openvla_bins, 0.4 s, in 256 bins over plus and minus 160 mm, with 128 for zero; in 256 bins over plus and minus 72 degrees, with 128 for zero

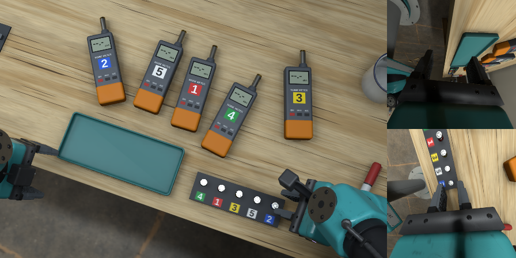R 173 139 835, -48 0 88, 39 -90 21, 25. L -282 77 843, 44 16 88, 33 -94 0, 71. Camera 920, 0 -21 -98

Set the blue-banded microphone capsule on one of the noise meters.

127 129 133 128 128 122 68 132 93 130 140 110 155 193
